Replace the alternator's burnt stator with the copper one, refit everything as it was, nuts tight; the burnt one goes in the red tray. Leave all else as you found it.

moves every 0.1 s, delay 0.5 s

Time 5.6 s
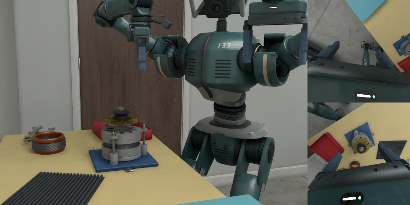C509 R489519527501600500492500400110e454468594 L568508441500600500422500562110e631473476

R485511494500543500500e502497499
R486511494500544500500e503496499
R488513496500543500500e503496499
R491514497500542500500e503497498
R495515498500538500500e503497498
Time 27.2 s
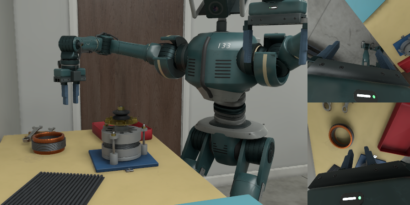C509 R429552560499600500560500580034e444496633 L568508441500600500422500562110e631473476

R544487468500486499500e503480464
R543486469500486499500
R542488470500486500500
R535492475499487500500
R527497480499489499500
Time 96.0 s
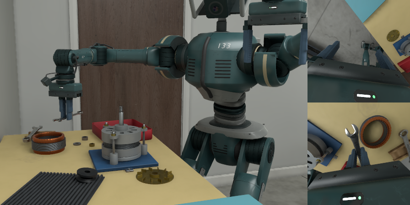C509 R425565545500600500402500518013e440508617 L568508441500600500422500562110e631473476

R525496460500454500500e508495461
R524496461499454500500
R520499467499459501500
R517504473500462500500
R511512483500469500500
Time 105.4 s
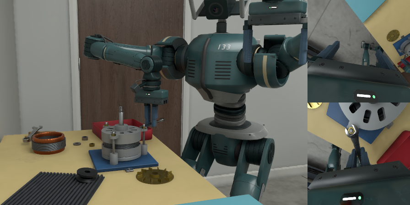C509 R499570546500600500409500541014e442501594 L568508441500600500422500562110e631473476

R489499498499482501500e499500508
R490499498499482501500e500500506
R490499497499482501500e499499507
R491499497499483500500
R495499497499490500500
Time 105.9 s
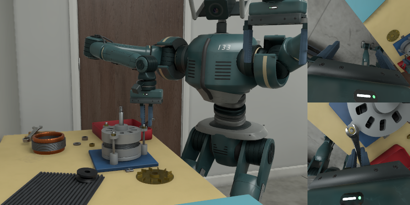C509 R494570547501600501401500510014e441501599 L568508441500600500422500562110e631473476

hold
hold
R497499504
R495497509499502500500
R496490509500503500500
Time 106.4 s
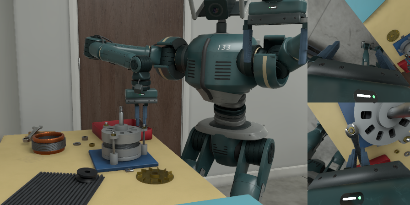C509 R489570547500600500402501479013e441501602 L568507441500600500422500562110e631473476

R496482505500504500500
R491480505500512500500
R483483508500522500500
R469490513500531500500
R459498516501534500500
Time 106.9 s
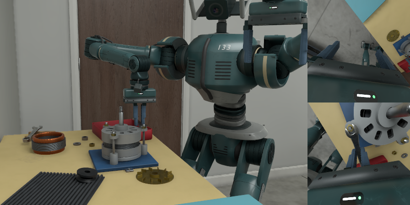C509 R488569549500600500402500480013e440501607 L568508441500600500422500562110e631473476

R462503515501531500500
R472505511500525500500
R485512506500516500500e502505513
R495519502500508500500e500504503
R498518498e499503497
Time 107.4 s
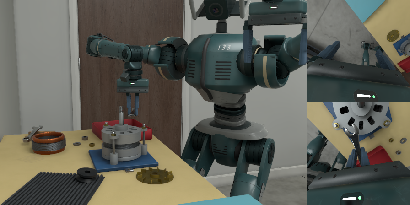C509 R475562555500600500403500523013e441501622 L568508441500600500422500562110e631473476

R499513496
R500506496
hold
hold
hold
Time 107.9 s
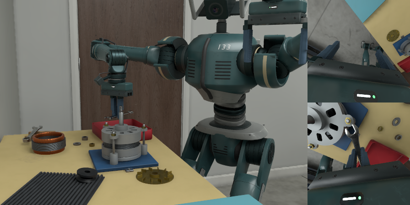C509 R468568558500600500412500548013e442504628 L568507441500600500422500562110e631473476

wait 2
R500499498
R500500497
R499500496
R498500496
R498499496
R499500496
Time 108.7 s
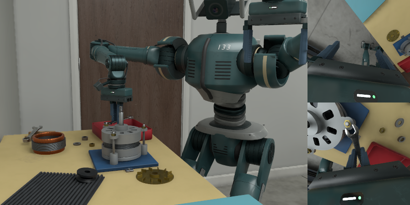C509 R467570557500600500412500548013e442504626 L568508441500600500422500562110e631473476

R499500495
R499500495
R499499496
hold
hold
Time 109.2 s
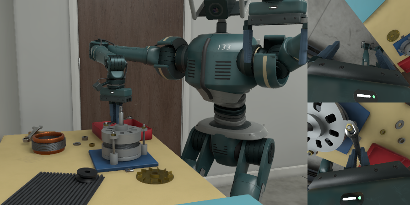C509 R467570554500600500412500548013e441504624 L568508441500600500422500562110e631473476

hold
R497500499499495501500
R495500500499490501500
R493499501500486500500
R490499502500482500500
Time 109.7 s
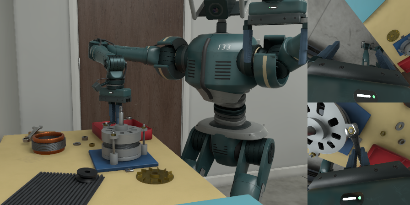C509 R467570553500600500412500548013e441504623 L568507441500600500422500562110e631473476

R489499501500481501500
R489499501500481501500
R489499500499481501500
R489500499499481501500
R489499498499481501500
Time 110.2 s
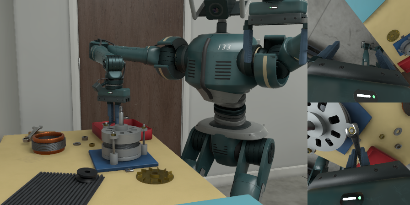C509 R465570554501600500405501532014e441505625 L568508441500600500422500562110e631473476

R490499498500482501500e500497502
R490499497500482501500e500496501
R492499497499484501500
R495500497499490500500
hold
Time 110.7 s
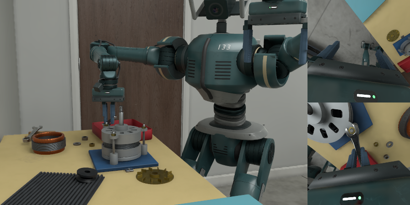C509 R460570555501600500400501499013e442505627 L568507441500600500422500562110e631473476

hold
hold
R497499504500501500500
R495497509500502500500
R496490509
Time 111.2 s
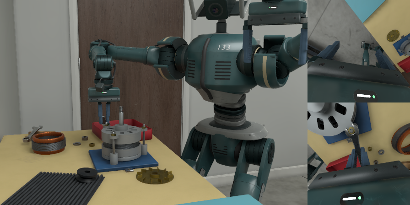C509 R456570554500600500403500477013e442505627 L568507441500600500422500562110e631473476

R497483506500504501500
R493483506500517500500
R487487509500531500500
R478497516500540499500
R471506520500544500500
R467511523500545500500
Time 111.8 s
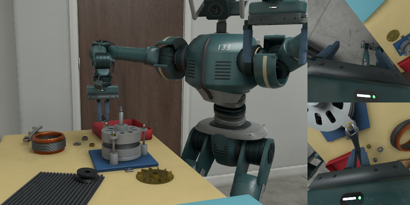C509 R455566557500600500402500480013e443505631 L568508441500600500422500562110e631473476

R466511523500545500500
R466511523500545500500
R467511523500546500500
R466511523500546500500
R466511523500546500500
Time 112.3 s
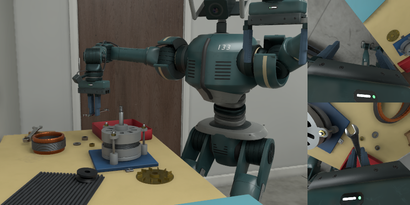C509 R440566567500600500418500557013e446507641 L568508441500600500422500562110e631473476

R467511523500545500500
R467511523500546500500
R467511522500545500500
R466511522500545500500
R466511523500546500500
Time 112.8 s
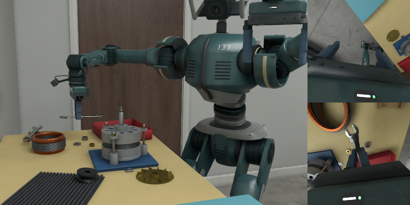C509 R424572578500600500480500598013e450511649 L568508441500600500422500562110e631473476

R467510523500545500500
R468510522500544500500e497497494 Le500500500
R469511521500544500500
R475511516500537501500
R484514511501529500500
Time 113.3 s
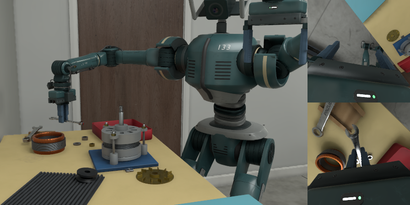C509 R406578591500600500562500579013e451512650 L568508441500600500422500562110e631473476

R493516505500517500500
R498519501500507500500
R500519500
R500515500
R500508500
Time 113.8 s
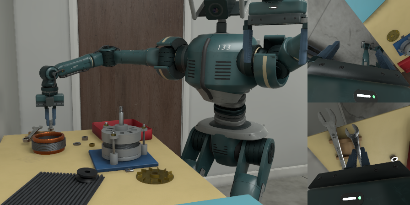C509 R392584600500600500598500518013e448511646 L568508441500600500422500562110e631473476

hold
hold
R501501500501500500514
hold
hold
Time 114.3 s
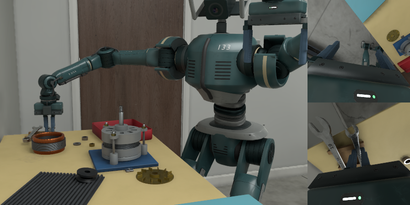C509 R391592601500600500599500512013e447512644 L568508441500600500422500562110e631473476

R500500500500500500500
R500498500
R500490500
R501479499500498500500
R505470494500493500500
R511466488500488500500
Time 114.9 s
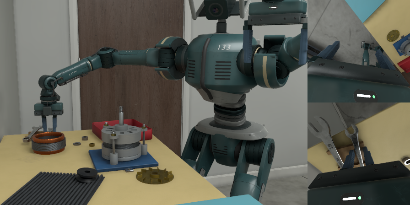C509 R391593601500600500599500512027e447513644 L568508441500600500422500562110e631473476

R520472476500485500500
R528482466500484500500
R532488461500484500500
R533489461500485500500
R534489460500485500500e494493486
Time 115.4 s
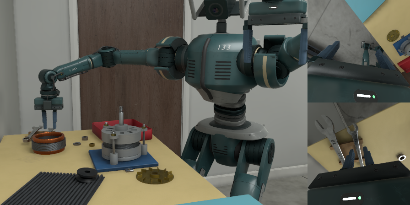C509 R393583599500600500598500519027e449511647 L568508441500600500422500562110e631473476

R534490461500485500500e493490482
R533490461500485500500
R533490461500485499500
R534490461500485499500
R534490461500485500500
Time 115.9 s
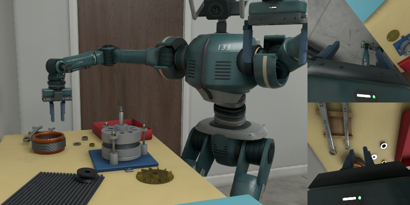C509 R409574580500600500589500546027e447509643 L568508441500600500422500562110e631473476

R534490460500485500500
R533490461500485500500
R533490461500484500500e496488464
R533490461500484499500
R533489461500485499500
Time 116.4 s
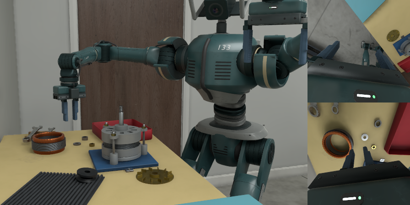C509 R427568559500600500572500569027e442505630 L568508441500600500422500562110e631473476

R533490461500485500500
R534490460499485500500
R534490460499485500500
R533489461500485500500
R531490464500486500500
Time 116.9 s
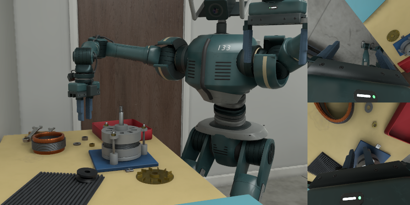C509 R445563538500600501549500587027e441499610 L568508441500600500422500562110e631474476

R526495469500487500500e512494466
R519501477499489500500
R511508486499491500500
R505513493500493500500
R502510498
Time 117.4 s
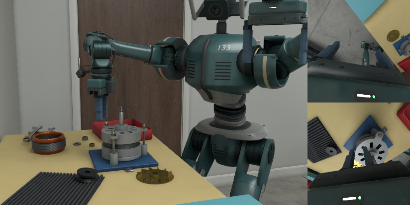C509 R463557516500600501523500597027e445496587 L568508441500600500422500562110e631474476

hold
hold
R499500500
R499501500500500500493
R500508500500501500500
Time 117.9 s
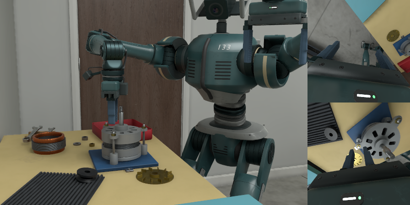C509 R470560507500600501506500600027e448497578 L568508441500600500422500562110e631473476

R500516500500502500500
R500519500500502500500
R499516500
R500510501
hold
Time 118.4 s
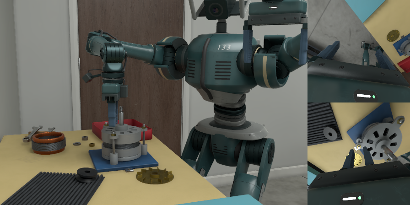C509 R470561507500600500506500600020e448498578 L568508441500600500422500562110e631473476

R500500500
hold
R500500500500501500480
R500500500
hold
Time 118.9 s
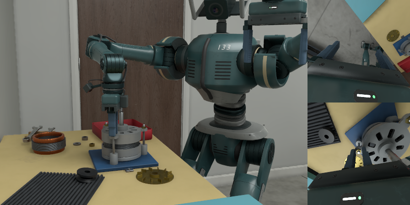C509 R470568508500600500508500600020e447501578 L568508441500600500422500562110e631473476

hold
R500500500500496500500
R500500500500477500500
R500500500500457500500
R500500500500447500500
R500500500500445500500
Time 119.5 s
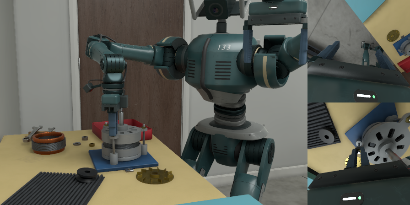C509 R470568507500600500509500600012e447501578 L568508441500600500422500562110e631473476

R500500501500446500500e500500500
R500500501500446500500
R500500501500445501500
R499500501500445501500
R499500501501446501500
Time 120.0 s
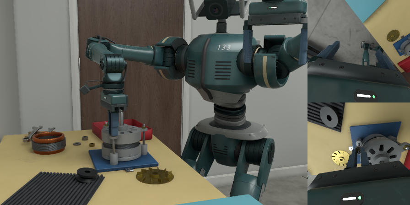C509 R470568507500600500440500580012e447503578 L568508441500600500422500562110e631473476

R499500501501445501500
R499500501501445501500
R499500501500445501500e500499500
R499500501500446501500
R499500501500446501500
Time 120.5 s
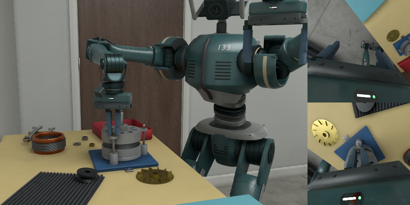C509 R470568507500600500400500491012e447504578 L568508440500600500422500562110e631474476

R498500501501446501500
R498500501501445501500
R498500500500445501500
R498500500500445501500
R498500500500445501500e500500500
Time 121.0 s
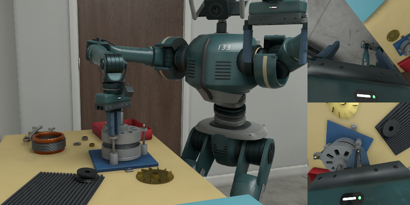C509 R471568507501600499455500411012e447505579 L568508441500600500422500562110e631473476

R498500500500446501500
R498500500500445501500
R498500500500446501500
R498500500500446501500
R499500500500449501500e500497501
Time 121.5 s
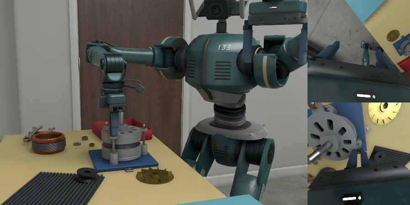C509 R471568508501600500561500421012e446506579 L568507441500600500422500562110e631473476

R499500499500468501500
R499500499500488501500
hold
hold
R499500500499501501510
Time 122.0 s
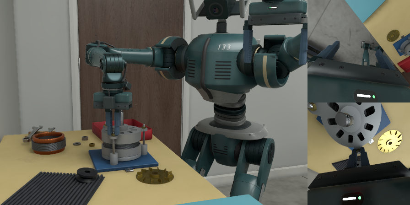C509 R470568508501600500600499498012e446507579 L568508441500600500422500562110e631473476

R499500500499501501508
hold
hold
R500500499500504500500
R500500499500522500500
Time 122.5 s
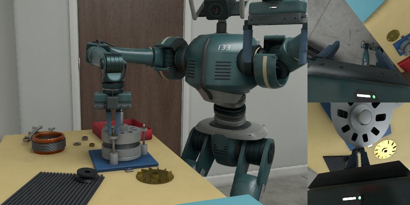C509 R470568508500600500600500508022e446506579 L568508441500600500422500562110e631474476

R500500500500542499500
R500500501500552499500
R500500500500554499500
R500500500500554500500
R500500500500554500500
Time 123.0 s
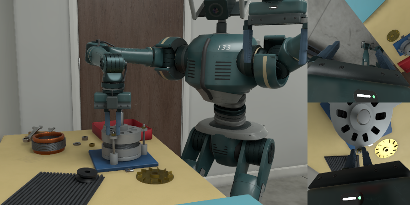C509 R470568507500600500600500494020e447506579 L568508441500600500422500562110e631474476

R500500500500554500500e500496501
R500500500500555500500
R500500500500555500500
R501500500499554499500
R500500500499554499500
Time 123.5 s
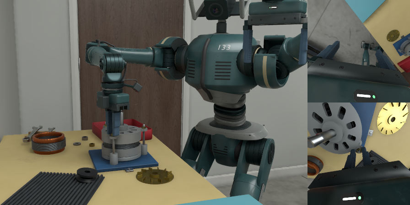C509 R470568508500600500550500414020e447506579 L568508441500600500422500562110e631474476

R500500500500554500500e501495499
R500500500500554500500
R500499500500554500500
R500500500500554499500
R500500500500555500500
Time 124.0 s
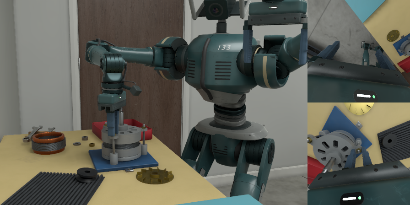C509 R470568508500600500453500411020e447505579 L568508441500600500422500562110e631473476

R500500500500555500500
R500500500499554500500e501494499
R500500500499554500500
R500500500500554500500
R500500500500554499500
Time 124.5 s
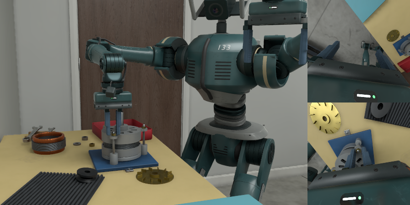C509 R470568508500600500400500492020e447504578 L568508441500600500422500562110e631474476

R500500500500555499500
R500500500500554500500
R500500500500554500500
R500500500500554500500
R500500500500551500500e501494500
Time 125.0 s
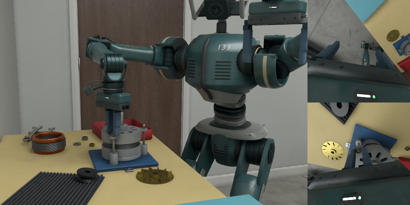C509 R470568508500600500440500580020e447502578 L568508441500600500422500562110e631473476

R500500500500532500500
R500500500500512500500
hold
hold
R500500500500499500480
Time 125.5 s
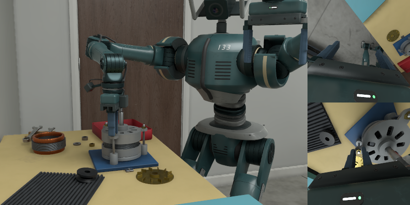C509 R470568508500600500539500592020e447500578 L568508441500600500422500562110e631473476

hold
hold
hold
R500500500500497500500
R500500500500478500500
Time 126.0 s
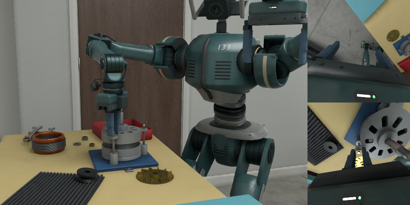C509 R470568508500600500543500590017e448500578 L568508441500600500422500562110e631473476

R500500500500458500500
R500500500500447500500
R500500500500446500500
R500500500500446500500
R500500501500446500500e500500500
